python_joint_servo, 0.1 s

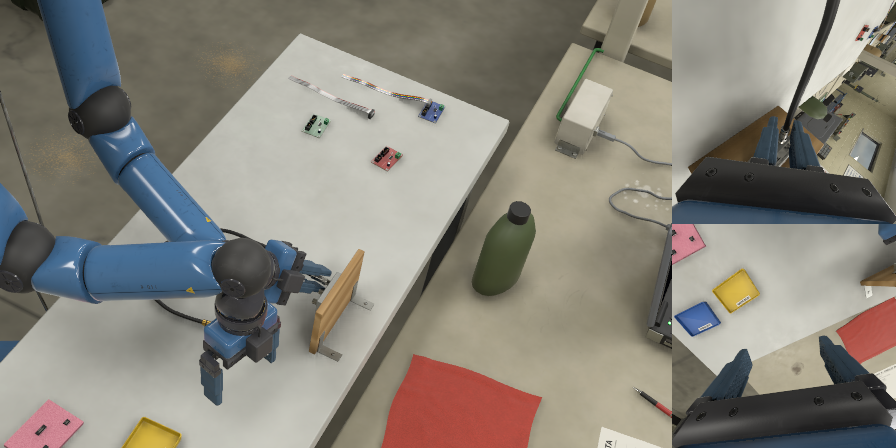R joints -11 31 84 0 -112 29, 605 -120 206, 6 0 -100, 31 95 2, 94. L joints -21 13 66 -59 -70 22, 590 209 59, 52 66 -54, 2 62 79, 20. Torso joints 815. Base. Camera 961 -959 1517, -20 65 -73, 90 41 12
right.servo_j([-0.184, 0.539, 1.474, -0.007, -1.953, 0.500])
right.gripper.move(0.094)
left.servo_j([-0.373, 0.226, 1.159, -1.033, -1.225, 0.376])
left.gripper.move(0.020)
torso.move(0.815)
base.move(0.000, 0.000, 0.000)

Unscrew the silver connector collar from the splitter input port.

right.servo_j([-0.185, 0.537, 1.478, -0.007, -1.955, 0.501])
left.servo_j([-0.393, 0.253, 1.081, -1.118, -1.250, 0.416])
left.gripper.move(0.009)
base.move(0.000, 0.000, -0.001)
